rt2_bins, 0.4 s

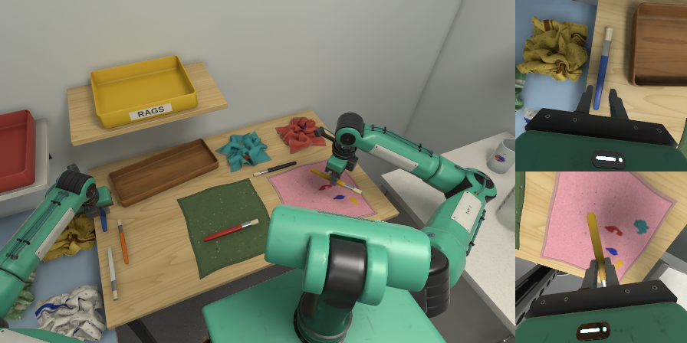R 475 -345 111, 1 0 -100, 54 -84 0, 14. L 687 364 49, 31 0 -95, -1 -100 0, 31. Base. Camera -68 157 921, 61 -27 -74, -39 -92 1

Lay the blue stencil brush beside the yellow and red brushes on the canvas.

0 134 195 124 127 128 178 255 135 129 123 129 130 130 183 128 128 128
